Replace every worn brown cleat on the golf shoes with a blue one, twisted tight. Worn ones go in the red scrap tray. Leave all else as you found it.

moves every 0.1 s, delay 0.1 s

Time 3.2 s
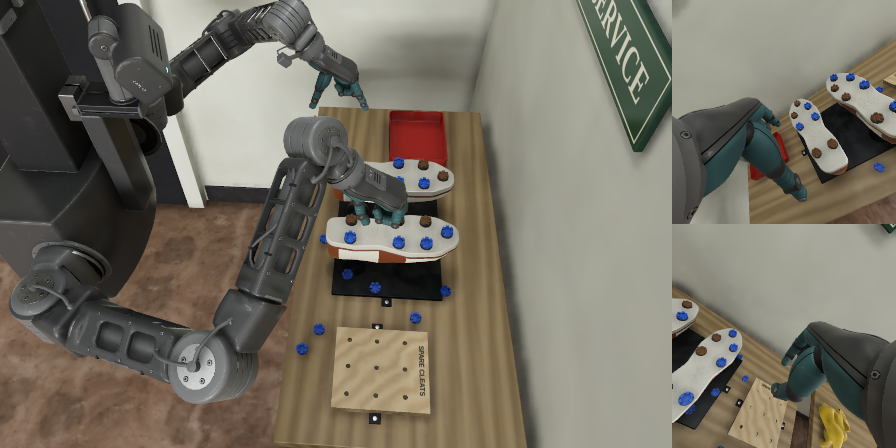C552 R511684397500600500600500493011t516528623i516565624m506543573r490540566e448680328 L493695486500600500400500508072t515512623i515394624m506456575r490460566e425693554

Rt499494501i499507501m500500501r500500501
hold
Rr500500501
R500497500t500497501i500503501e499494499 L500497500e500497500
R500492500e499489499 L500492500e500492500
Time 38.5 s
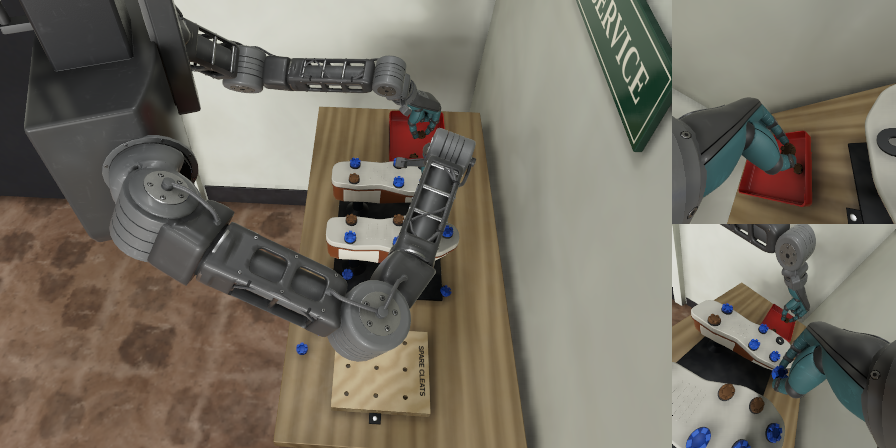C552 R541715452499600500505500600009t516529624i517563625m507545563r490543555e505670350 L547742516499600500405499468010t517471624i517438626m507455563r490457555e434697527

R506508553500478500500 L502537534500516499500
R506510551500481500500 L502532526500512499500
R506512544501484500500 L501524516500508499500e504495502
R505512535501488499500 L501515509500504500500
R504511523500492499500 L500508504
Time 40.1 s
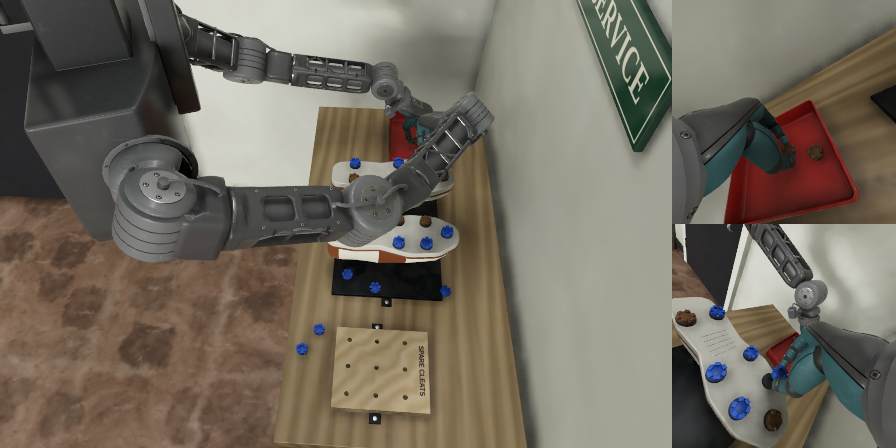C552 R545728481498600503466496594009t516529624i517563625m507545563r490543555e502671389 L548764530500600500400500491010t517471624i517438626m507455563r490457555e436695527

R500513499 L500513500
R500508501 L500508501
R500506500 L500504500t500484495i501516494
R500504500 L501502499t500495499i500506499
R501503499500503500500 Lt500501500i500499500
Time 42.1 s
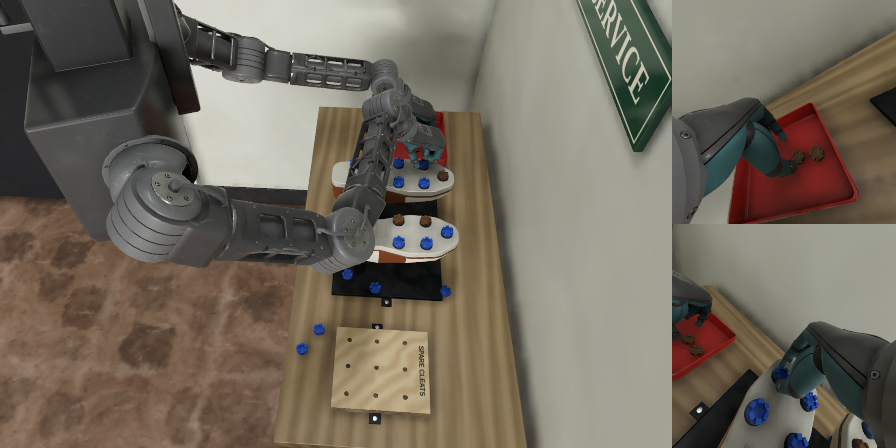C552 R544734482505600502600495504009t510529624i517562625m507545563r490543555e492685393 L548759530500600500400500491022t515479624i515428626m506457574r490459566e435694530

R500502499499528500500t513522493e500478529
R500502499500521500500t516522493 L500499500
R500502498500512500500t519522493e499490513
hold
hold
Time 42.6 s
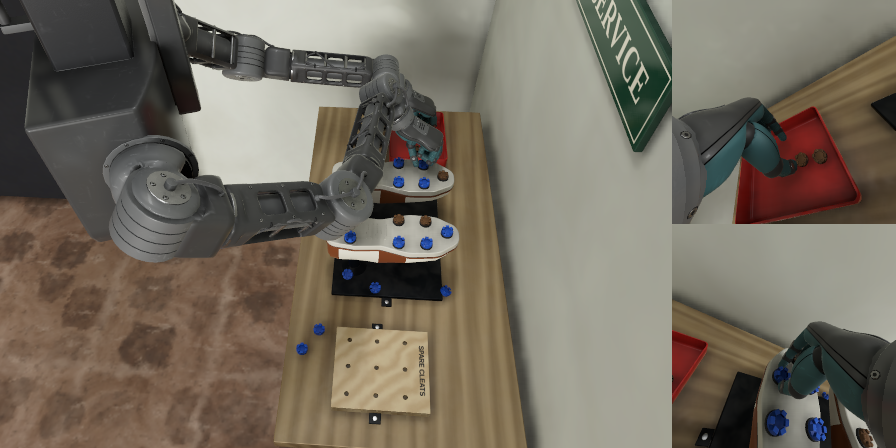C552 R544734482506600500595494470008t508530624i518562625m507545563r490543555e492678401 L549757530500600500400500491022t515479624i515428626m506457574r490459566e435694530

hold
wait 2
R500501501t510513497i500489497
R500500501t501501500i500499500e502496502
Rt500498500i500502500e504494502
R500499501t501499500i500500499
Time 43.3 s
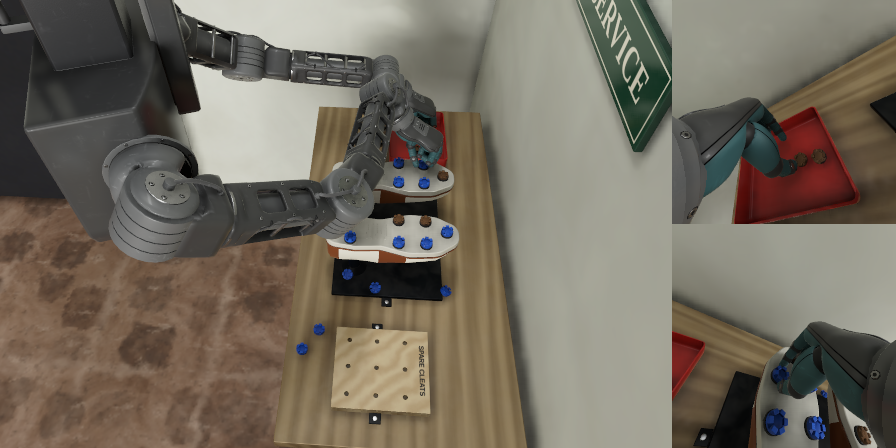C552 R544734481506600499595494470009t507529624i517563626m507545563r490543555e493677401 L549757530500600500400500491022t515479624i515428626m506457574r490459566e435694530

R500495501t502498500i500502500e504493500
R499489499500500500500t501496500i500503500e507491497 L499498500
R497482492501498500500t504493500i500508500m500499505r500498504e512494484 L500491496500503500500
R493479482502496500500t505494501i499507500m500499506r500499505e516500469 L501484492500506500500
R489477468503494500500t505497501i498505500m500500506r500500506e519504450 L503479483500510500500
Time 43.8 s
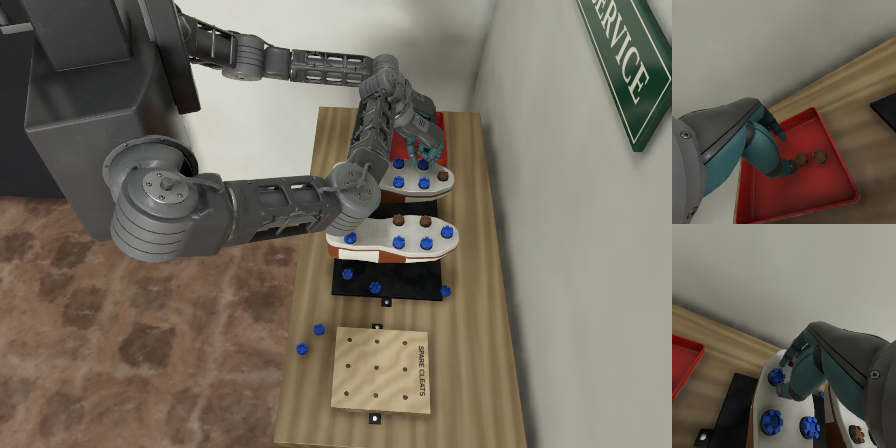C552 R543729480506600501596495471019t510523624i517570626m507544566r490542557e497675395 L548755530500600500400500494022t515479624i515428626m506457574r490459566e435693531

R485477456505492499500i498501500m500500506r500499506e519506435 L504478476500514500500
R480481445506489500500t502500500m500500505r500499505e514507421 L504476469499518500500
R478485439507487500500r500498504e507505414 L504476465499521500500
R477490437508485501500t501500500r500499502e498502410 L504477464500523500500
R477494436508485501500e489497409 L505477464500524500500
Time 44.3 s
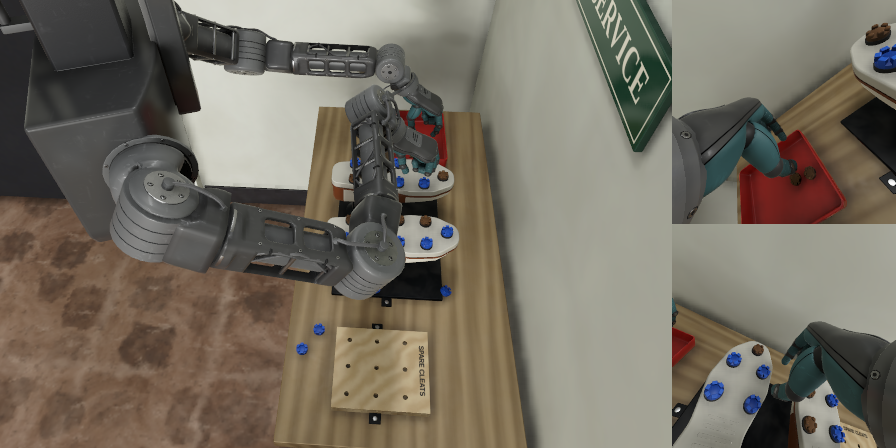C552 R535720456506599512599496488022t514521624i515572626m507544573r490540566e503677357 L550743516500600500402500522022t515479624i515428626m506457574r490459566e438690532

R477500436508486501500m500500501e480493411 L505478465500525501500
R476505437507487502500e472488415 L505478465499525500500
R476512439505490502500e466485423 L504479466499525500500
R477520442503493501500e462483434 L504479465499525500500
R478533450e464487449 L505480465500525501500
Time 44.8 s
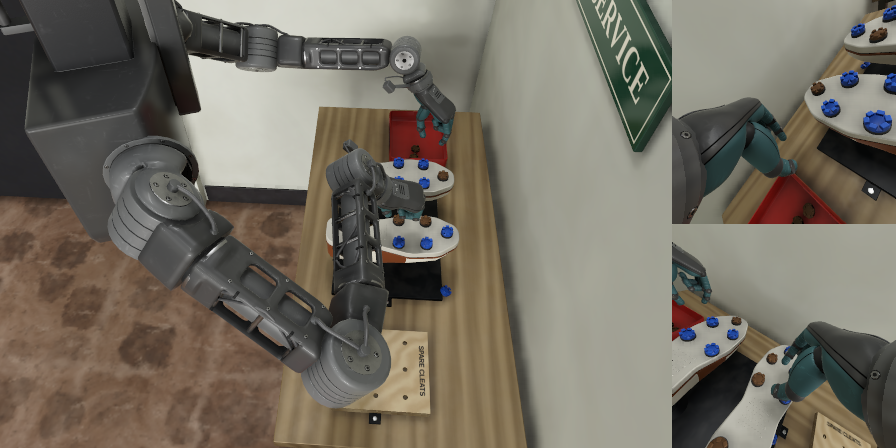C552 R522722425500597524600498509022t514521625i515572626m507544574r490540566e489671316 L552732498500600500421500561022t515479624i515428626m506457574r490459566e447686528

R480543459501499501500 L505480463500524500500
R484554474 L505481462500523500500
R489560487 L505483462500521500500
R493556499 L505486465500518501500
R496546504e499520512 L504490470500514500500
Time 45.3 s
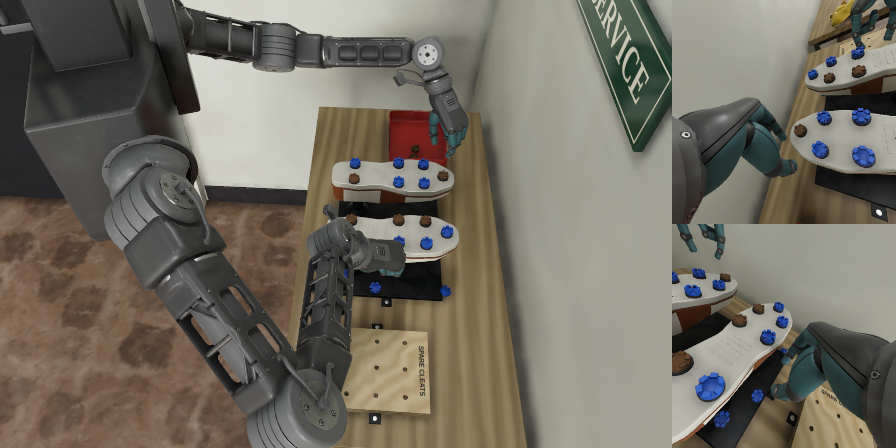C552 R514746410498597525599499511022t514521625i515572626m507544574r490540566e478675308 L555723479500600500451500587022t515479624i515428626m506457574r490459566e459679518

R499532506 L503496477500509500500
R500521504 L502501484500506500500
R500511503 L501502491
R500505501 L500503496
hold
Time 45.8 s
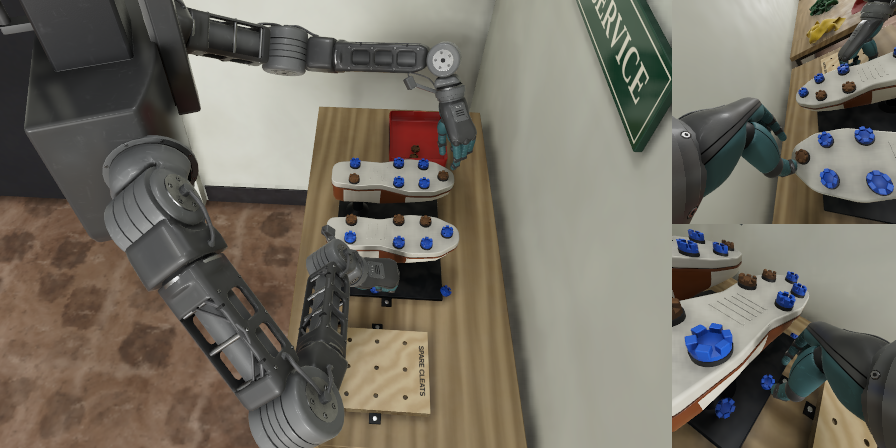C552 R513759412498597525599499511022t514521625i515572626m507544574r490540566e478680312 L556722470500600500463500593022t515479624i515428626m506457574r490459566e463678513

L500501500
hold
R500500500
hold
R500503501 L499503500
R500509503499500500500 L499509500
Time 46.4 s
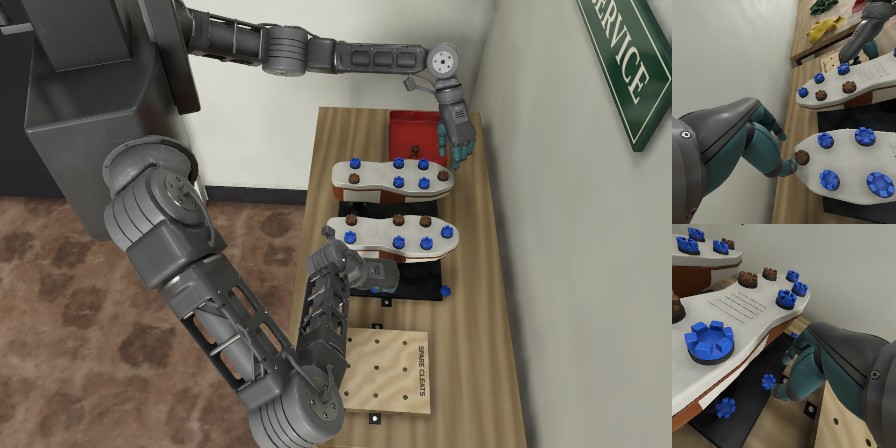C552 R513759412498597525599499511022t514521625i515572626m507544574r490540566e478680312 L556722470500600500462500593022t515479624i515428626m506457574r490459566e462678513

R500515505498500500500 L498516500
R499518507497500500500 L497519499
R500517506t501506500i500494500 L497519499t500495500i500507499
R500515505 L498516499
R500512502t500505500i500494500 L500512500t500495500i500506500
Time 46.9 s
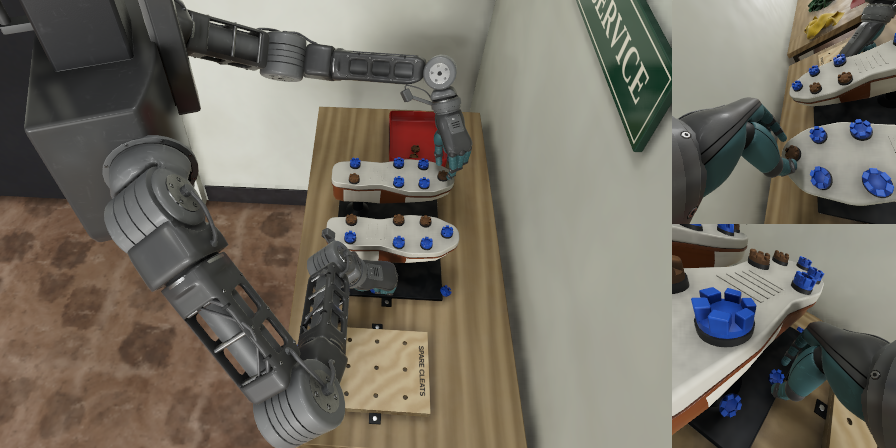C552 R513767414498597522599499511015t515525625i515568626m507544574r490540566e478685317 L555731470500600500462500593016t515475624i515433625m506457574r490459566e461681511

R500508501t500505500i500494500 L501508500t500496500i500504500
R500504501t500504500i501494500 Lt500496500i500504500
Rt500501500i500497500 Lt500496500i500501500
Rt500508498i501491497m500500499r500500499 Lt500493498i501507498
Rt501516495i502484494m500500497r500500497 Lt501486496i502515495m500500497r500500497
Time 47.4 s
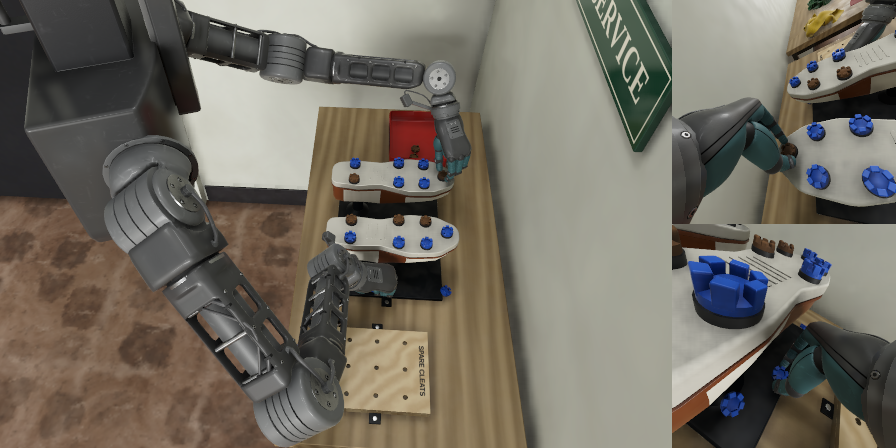C552 R513769415498597522599499511011t515528625i515564626m507544574r490540566e478687317 L555733470500600500463500593011t515472625i516435626m506457574r490459566e461681511

Rt502522493i504479492 L500501500t501480493i503522492
Rt502522493m500500497r500500497 Lt502480493m500500497r500500497
Ri503479493m500500497r500500497 Lt502480493m500500497r500500497
Ri502479492m500500497 L500500501500499500500m500500497
Rm500500497r500500497 L500500501500492500500m500500497r500500497
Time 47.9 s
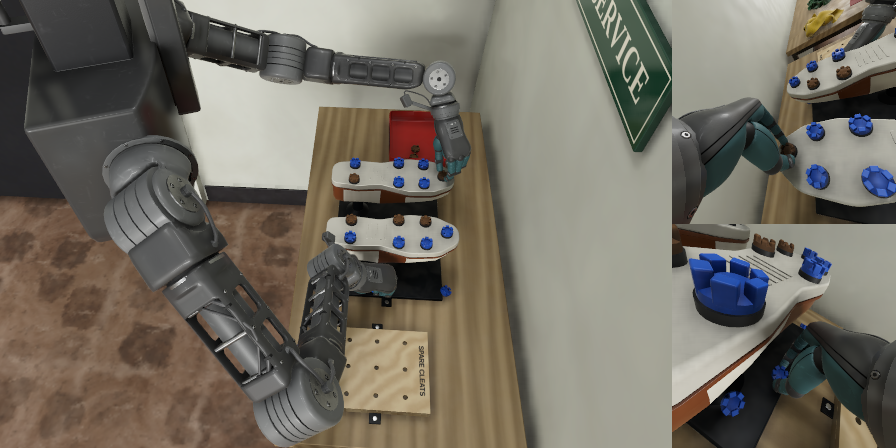C552 R513769415498597522599499511009t515529624i515563625m507544569r490540561e478687318 L555733470500600500462500593009t515471624i515437625m506456569r490459561e461682511

L500500501500483500500
Rm500500497r500501497 L500500501500477500500m500500497r500499497e485510515
L501500501500475500500
Rm500500497r500501498 L501500501500474500500t505480494m500500497r500499498
L501500501500472500500
